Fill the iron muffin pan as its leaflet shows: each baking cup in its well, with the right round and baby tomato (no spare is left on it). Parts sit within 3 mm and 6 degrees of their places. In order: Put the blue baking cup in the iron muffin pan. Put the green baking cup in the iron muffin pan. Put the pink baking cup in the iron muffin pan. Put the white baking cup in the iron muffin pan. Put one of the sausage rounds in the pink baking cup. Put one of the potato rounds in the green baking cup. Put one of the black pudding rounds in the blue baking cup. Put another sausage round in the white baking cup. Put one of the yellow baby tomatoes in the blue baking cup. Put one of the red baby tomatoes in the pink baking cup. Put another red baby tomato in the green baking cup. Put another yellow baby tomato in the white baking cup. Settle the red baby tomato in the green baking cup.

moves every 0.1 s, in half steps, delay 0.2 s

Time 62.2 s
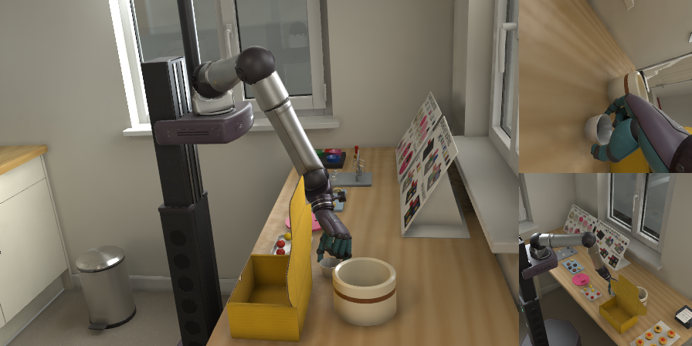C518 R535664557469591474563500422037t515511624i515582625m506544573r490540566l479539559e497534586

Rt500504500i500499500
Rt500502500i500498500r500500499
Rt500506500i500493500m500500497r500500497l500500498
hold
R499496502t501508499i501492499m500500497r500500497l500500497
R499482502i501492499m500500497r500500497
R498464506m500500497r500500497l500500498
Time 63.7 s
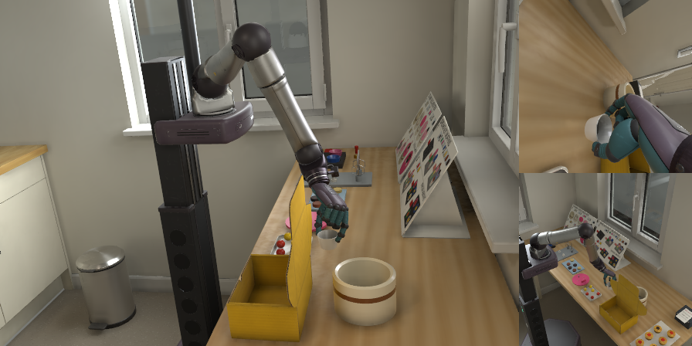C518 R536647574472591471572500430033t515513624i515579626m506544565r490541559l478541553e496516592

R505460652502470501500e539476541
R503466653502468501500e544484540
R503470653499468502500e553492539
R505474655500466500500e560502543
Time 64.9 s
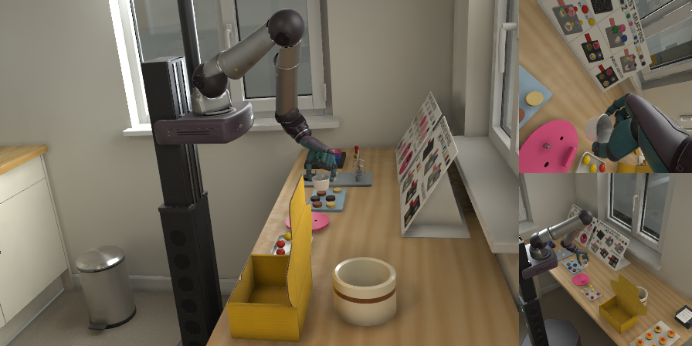C518 R540633645490591461597500476034t515513625i515579626m506545565r490541558l478541553e524516617

R502496655500462500500e567534602
R502498655500462500500e561534607
R502498655500462500500e552532608
R502500655500462500500e544530612
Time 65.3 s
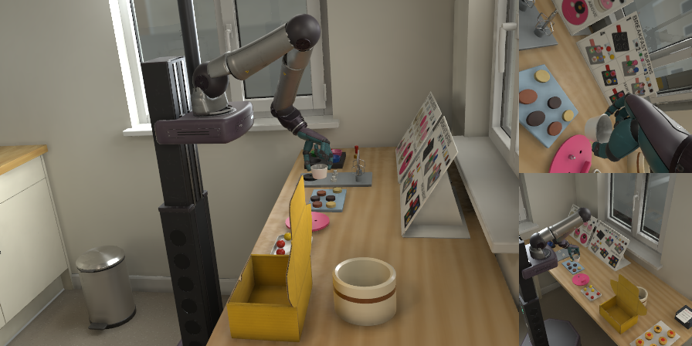C518 R541632669498591459600500496034t515513625i515579626m506545565r490541558l478541553e535521632

R502502655502462501500e535528610
R502504655502462501500e528528609
R503506653503462500500e521528609
R502508652501464498500e518528606
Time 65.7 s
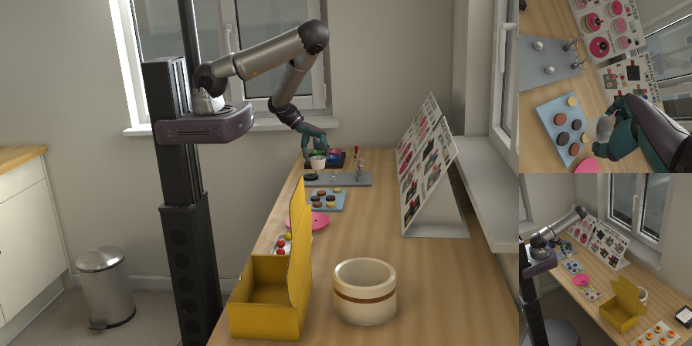C518 R543633693506591459599500516034t515513625i515579626m506545565r490541558l478541553e542526650

R503510653501464498500e511528606
R503512653501464498500e506530602
R502514652500466500500e500530602
R502516652502466501500e496532599
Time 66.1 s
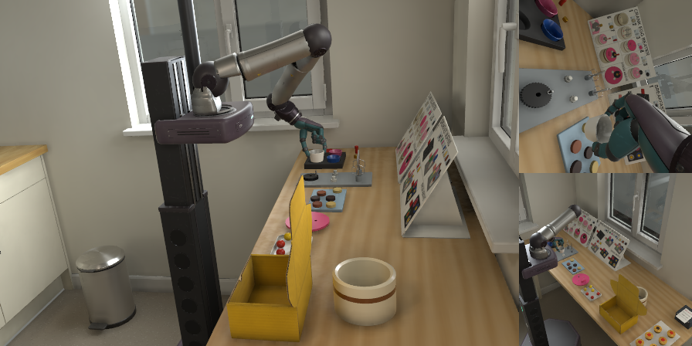C518 R544634717514591461594500535034t515513625i515579626m506545565r490541558l478541553e544530666

R503520651502468501500e491536598
R503522651503468500500e489536591
R504526649503470500500e484544594
R504528649501472498500e479544593
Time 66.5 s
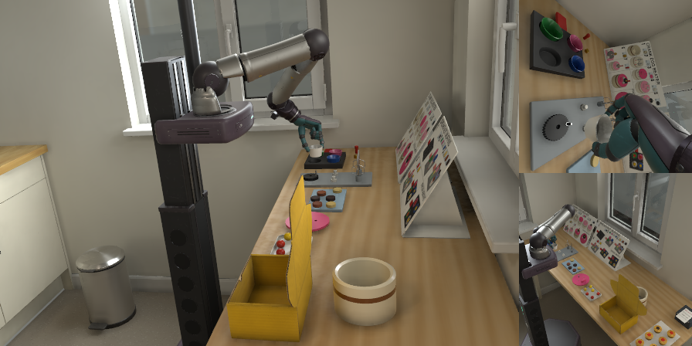C518 R545637741520591464586501551034t515513625i515579626m506545565r490541558l478541553e543535682

R504536646501472498500e475548593
R504540643501474498500e469552593
R504544631503476500500e468558585
R502546614503480500500
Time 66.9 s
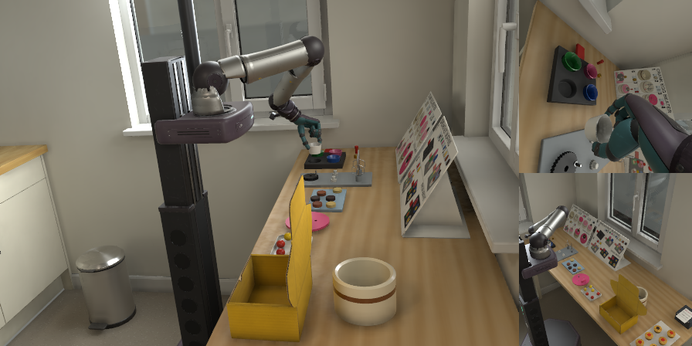C518 R546642765526591468577501564034t515513625i515579626m506545565r490541558l478541553e540543696

R502544588503486500500
R502538565501490498500
R501526537
R501514518
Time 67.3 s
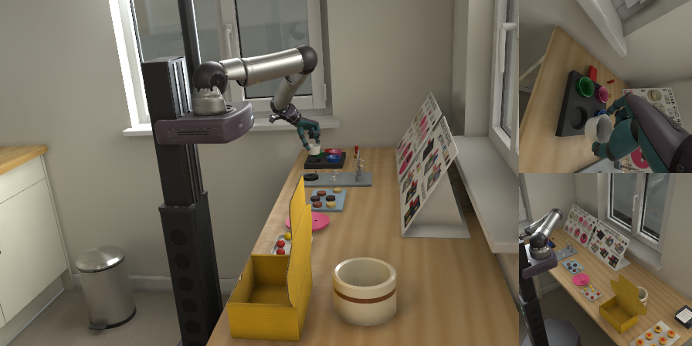C518 R547650782529591471570501571034t515513625i515579626m506545565r490541558l478541553e535550707

hold
hold
hold
hold
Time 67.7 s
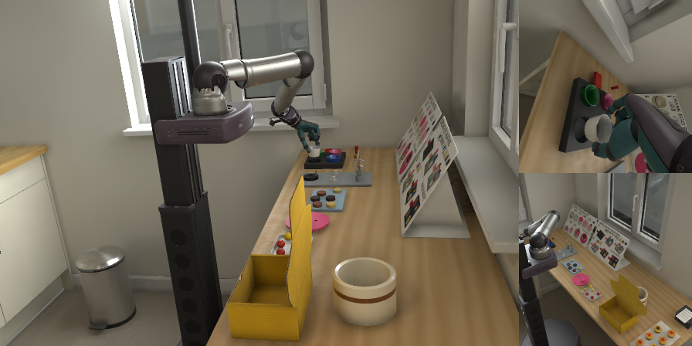C518 R548652786530591472569500573034t515513625i515579626m506545565r490541558l478541553e534552709

hold
hold
R497498495
hold
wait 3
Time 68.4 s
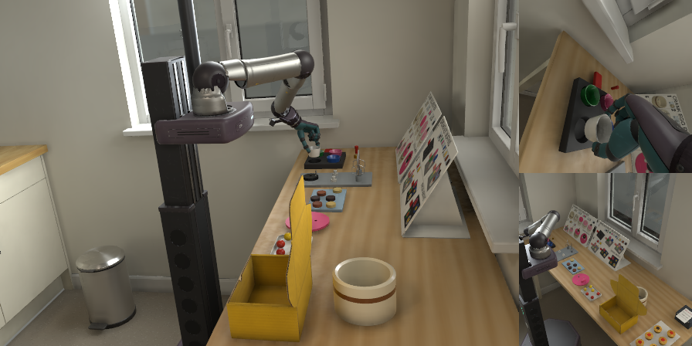C518 R548652786530591472569500573034t515513625i515579626m506545565r490541558l478541553e534552708

R498522499
R498546499
R498560499
R498556499e491546508
R497538498
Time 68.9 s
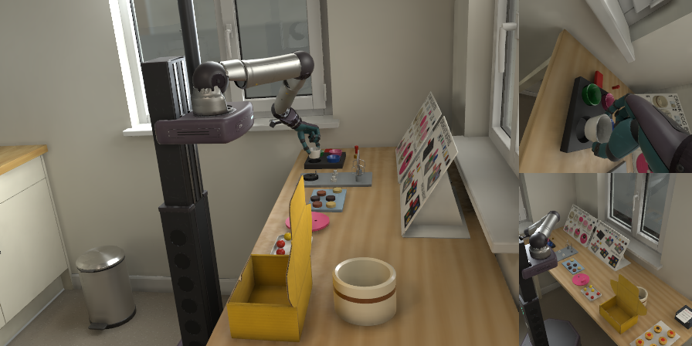C518 R548656786529591472569500573034t515513625i515579626m506545565r490541558l478541553e533555710

hold
hold
hold
hold
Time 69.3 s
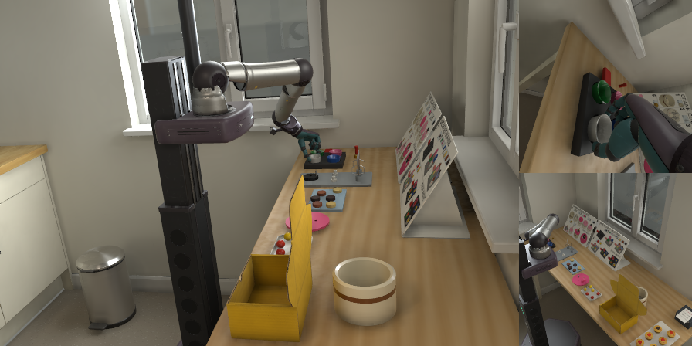C518 R548663786529591472569500573034t515513625i515579626m506545565r490541558l478541553e532560710

Rt500506499i500494499r500501499
R498498499t500502500i500498500r500501500
Rt500499500i500501500r500499500
Rt500497500i500503500r500499500
Rt500495500i500505500
Rt500492500i500509500m500499504r500500502l500500502
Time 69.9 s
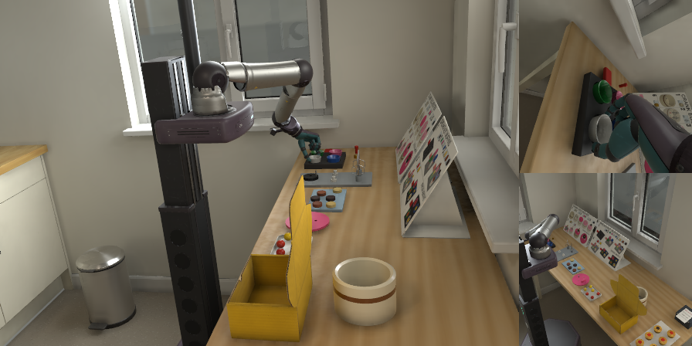C518 R548663786530591472569500573036t515512625i515580626m506545565r490541558l478541553e532560710

Rt500495500i500507500m500500506l501497503
Rt500498500i500503500m500500506r500499506l501498504
R498496499m500500505l500500503
R497476498r500500504l500500503
